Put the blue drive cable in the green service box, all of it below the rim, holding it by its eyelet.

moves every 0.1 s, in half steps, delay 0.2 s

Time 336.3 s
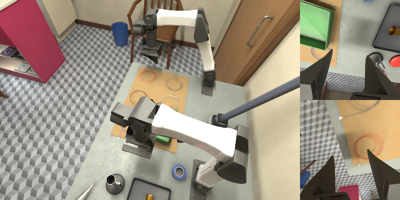C556 R519661433501600499473499404075 L507649294501600500473500404075

hold
L496502501500504500500
L493504503500508500495
L483512507500518500500
L470520514500528500496
L457526522500538502500
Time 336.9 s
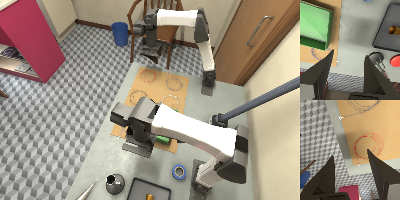C556 R519661433501600499473499404075 L507649294501600500471500404070

L448528526500544502495
L446528527502548502500
L446530527502548502496
L448528526500550502500
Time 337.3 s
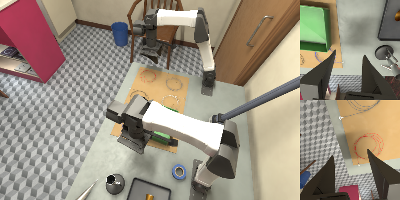C556 R519661433501600499473499404075 L500654297502600500449501414061

L448528528501550504496
L448528528501548504500
L448530526500548502495
L448530526500548502500
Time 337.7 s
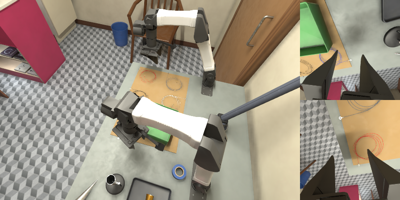C556 R519661433501600499473499404075 L493658301502600500429501429053

L448532524500550502496
L448532524500550502500
L448532524500550502496
L448532526500548502500
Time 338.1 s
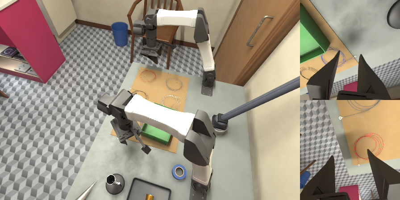C556 R519661433501600499473499404075 L485663304501600500413501451044

L448534526500548502496
L448534526500548502500
L448532526500550502497
L450536528500550502500
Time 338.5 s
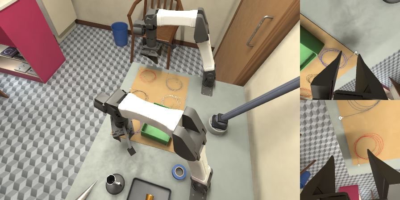C556 R519661433501600499473499404075 L478668308501600500403501477036

L454544527500550502500
L464552527500546502500
L475560527500544502500
L486558525500536502500
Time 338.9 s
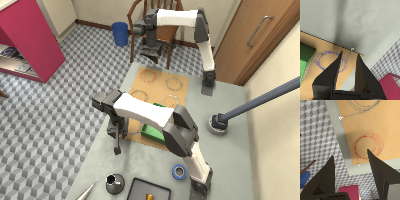C556 R519661433501600499473499404075 L471674311501600500400501505033

L497554517498526500500
L502542510498516498500
L503530506
hold
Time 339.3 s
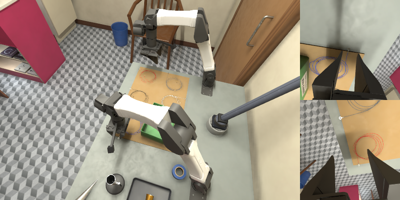C556 R519661433501600499473499404075 L468681315499600501403499524033

L504514501498504498500
hold
L504512501498504498494
L502514502
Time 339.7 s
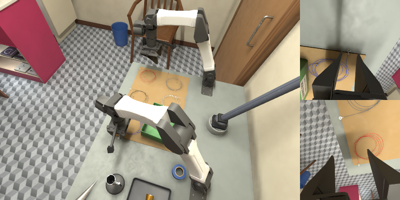C556 R519661433501600499473499404075 L468683316500600501403499526033

L505522503
L505532503
L505540503
L504542501
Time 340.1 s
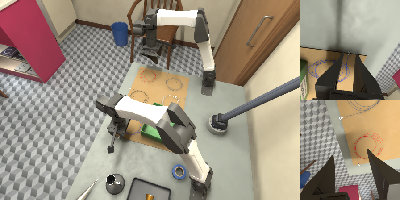C556 R519661433501600499473499404075 L468684316499600501403499526027

L504538501
L504530501
L504522501
hold
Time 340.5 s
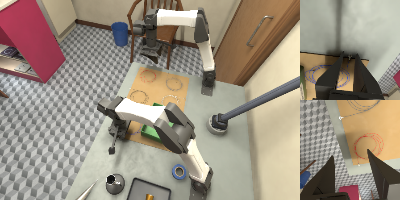C556 R519661433501600499473499404075 L468688316499600501404499526027

hold
L504520501498500498497
L504520501498500498496
hold
L502520502500502498497
hold
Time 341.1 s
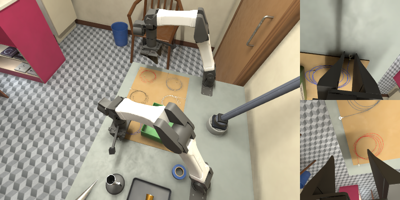C556 R519661433501600499473499404075 L468688316499600500403499526023

L502520502500502498497
hold
L501520504500502500497
hold
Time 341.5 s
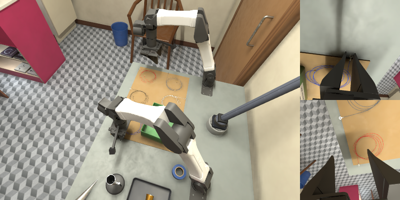C556 R519661433501600499473499404075 L469688316500600500403500526017

L498520502500502500497
hold
L497520505500502500497
hold
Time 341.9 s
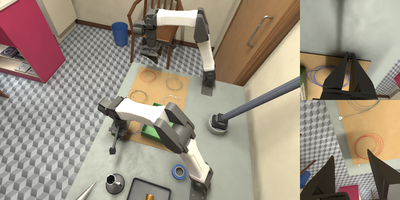C556 R519661433501600499473499404075 L469688316500600500403500526011

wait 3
L495504505
L497486505502500502500
L505454503505490505500
L513418504512480510500
L519384503517468517500
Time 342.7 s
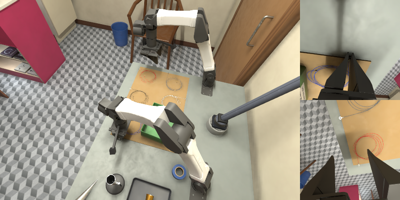C556 R519661433501600499473499404075 L469688315501600500403501526007

L523368504522464520500
L530368498524460520500
L536376499523458516500
L540380498521458514500
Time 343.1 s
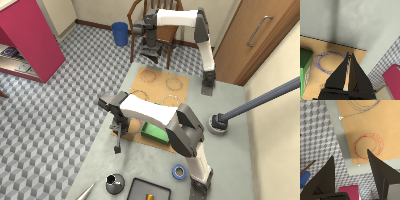C556 R519661433501600499473499404075 L472674315494600507401493511007

L538382497521458514500
L538376499521458516500
L536374497522460518500
L534382496519462517500
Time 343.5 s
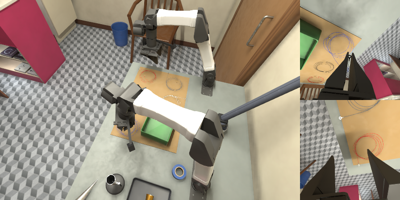C556 R519661433501600499473499404075 L477655314482597516402485485007

L532396496517466515500
L528416495514472512500
L522432496512478510500
L516448497509484506500
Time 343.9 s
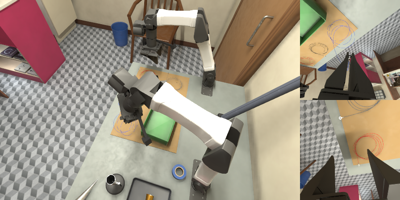C556 R519661433501600499473499404075 L482637314470593521410480462007

L512460500505490505500
L510472500503494506500
hold
L504486499
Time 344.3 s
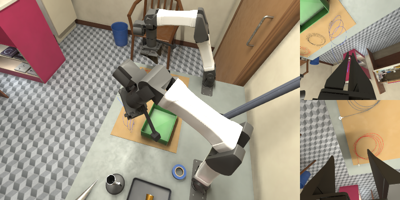C556 R519661433501600499473499404075 L485629314465591523415479451007

hold
hold
hold
hold
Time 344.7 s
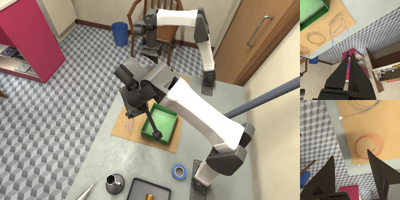C556 R519661433501600499473499404075 L485628314464590523416479450007

hold
hold
hold
hold
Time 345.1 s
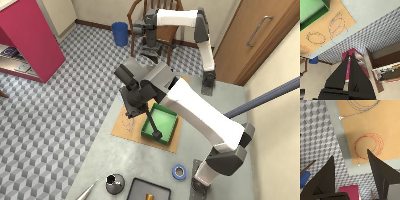C556 R519661433501600499473499404075 L485628314464590523416479450007

L504486497
L502476498503500507500
L500462498505500513500
L494436501507500525500
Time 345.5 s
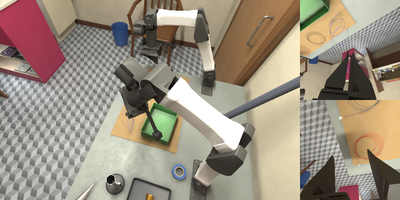C556 R519661433501600499473499404075 L485628314463590523416479450007

L488410502511502539500
L482388503513504546500
L480378502516504550500
L478374502516504552500
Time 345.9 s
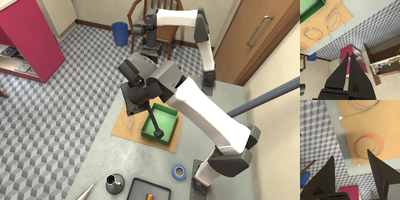C556 R519661433501600499473499404075 L484619314452584526419470449007

L476374501514504552500
L477374498514504554500
L477372496514504554500
L479366496516504554500
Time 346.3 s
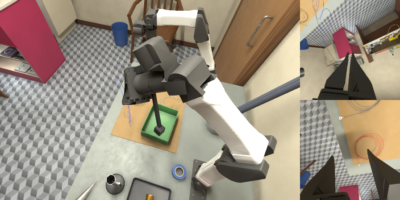C556 R519661433501600499473499404075 L480603314435568533427455448007

L479362498516506554500
L484364499516506554500
L487368496514504554500
L487370494514502552500
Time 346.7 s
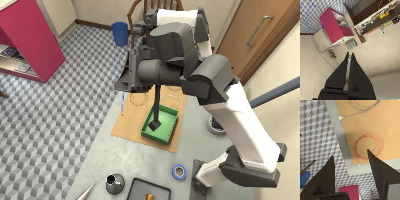C556 R519661433501600499473499404075 L476584314420544539441441445007

L488370492514502552500
L511384496513508544500
L536398497511512539500
L555420498510514529500
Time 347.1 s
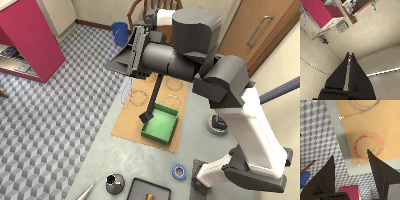C556 R519661433501600499473499404075 L472565314412518544457431442007

L565442502506516519500
L569468507502516510500
L567486512500516502500
L567500510498516498500
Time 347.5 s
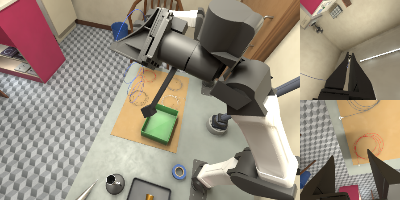C556 R519661433501600499473499404075 L481551314414500552464428441007

L566504506495514497500
L561502501498510498500
L553502500498508498500
L545500500498508498500
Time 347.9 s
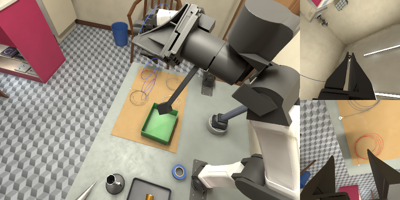C556 R519661433501600499473499404075 L491550316420500560459427445007

L539502501497508496500
L539502501497506496500
L539500501498506498500
L543498500500506500500
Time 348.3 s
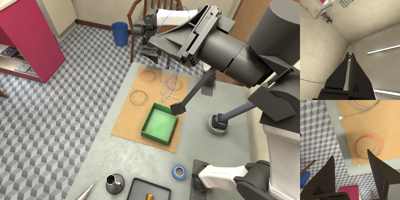C556 R519661433501600499473499404075 L498550317423501564455427448007

L544496496500506500500
L542494496500506500500
L536498495500506498500
L524498496
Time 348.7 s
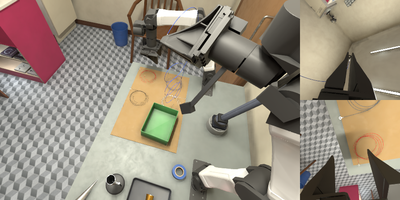C556 R519661433501600499473499404075 L504550318426503567452427451007

hold
hold
L507496493
hold
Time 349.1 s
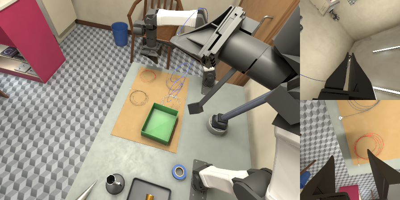C556 R519661433501600499473499404075 L508550318428504569451427453007

hold
hold
hold
hold
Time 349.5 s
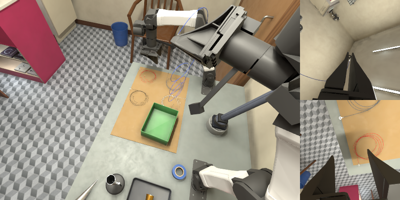C556 R519661433501600499473499404075 L508550318428504569451427452007

hold
hold
hold
L505508495497500496500
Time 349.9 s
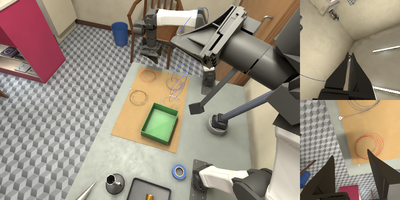C556 R519661433501600499473499404075 L508550318428504569451427452007

L506518497495500493500
L507534497490500488500
L508548499487502484500
L508562500482502479500
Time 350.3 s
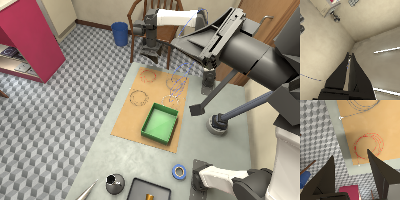C556 R519661433501600499473499404075 L509552318428506569449427454007

L507574503479502475500
L507588503474502472500
L507596505472504469500
L507596503471504467500
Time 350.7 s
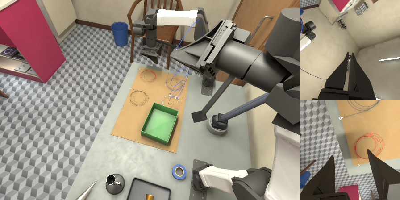C556 R519661433501600499473499404075 L510561318430520568442428462007

L509592502474502468500
L509580504478502472500
L507570505481502477500
L505558503484502481500
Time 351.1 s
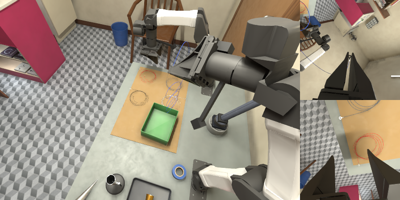C556 R519661433501600499473499404075 L511575318436541565430433474007

L505552503486500482500
L504540501489500486500
L502528502
L502520500
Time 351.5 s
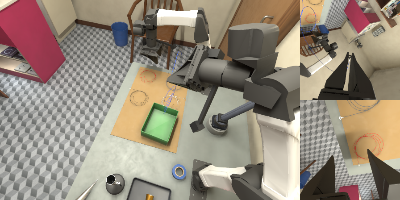C556 R519661433501600499473499404075 L512583318441552561424438480007

hold
hold
L502504498
hold
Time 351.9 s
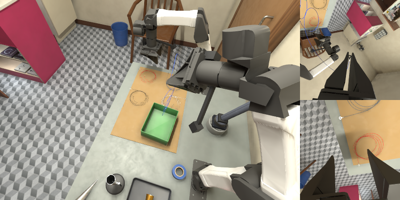C556 R519661433501600499473499404075 L512586319442555560423439482007

hold
hold
hold
hold
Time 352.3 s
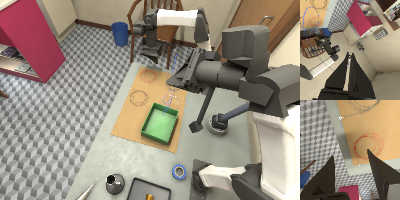C556 R519661433501600499473499404075 L512586319442555560423439482007

hold
hold
hold
L505516495497500494500
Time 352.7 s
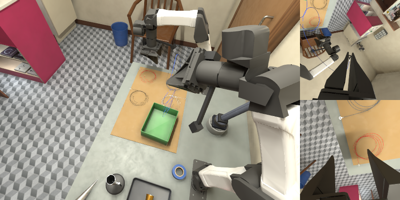C556 R519661433501600499473499404075 L512586319442555560423439482007

L508532490492500491500
L513554481487500486500
L517568474484500483500
L519578474482500481500
L518582478480502479500
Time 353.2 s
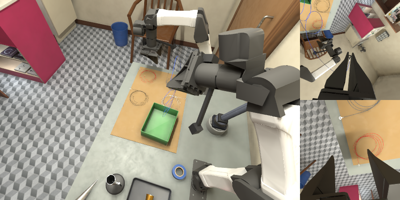C556 R519661433501600499473499404075 L513590318444559558421441485007

L515586485480502479500
L514586489479500477500
L513586491479500477500
L506584491480500479500
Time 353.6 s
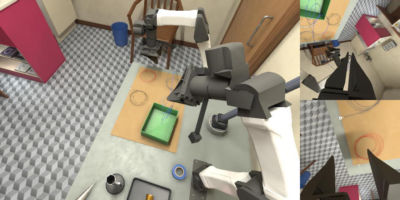C556 R519661433501600499473499404075 L515603315451571551415447492007

L497582496480502479500
L486578503482502481500
L472574512484502483500
L463572519485502485500
